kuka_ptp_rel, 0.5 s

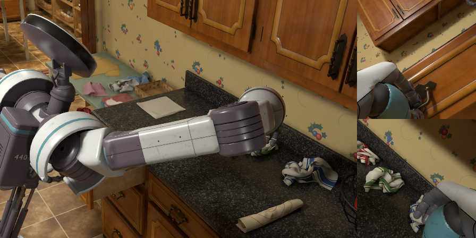R joints -21 128 38 104 92 -38 35, 773 -299 1137, 1 1 -100, 97 25 1, 59, tips 21 18 154, 30 98 154, 6 98 155. L joints 32 82 -106 119 -92 -94 143, 250 416 751, 76 -2 -65, -65 2 -76, 0, tips 23 -52 151, 31 -65 153, 6 -65 152. Torso joints 477. Base. Camera -345 -1147 1957, 56 68 -47, 79 -60 6

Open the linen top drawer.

R: GRIP(59.5)
L: PTP_REL {A1 -1.07, A2 -0.18, A3 -0.46, A4 -0.24, A5 -0.82, A6 -1.27, A7 -0.04}
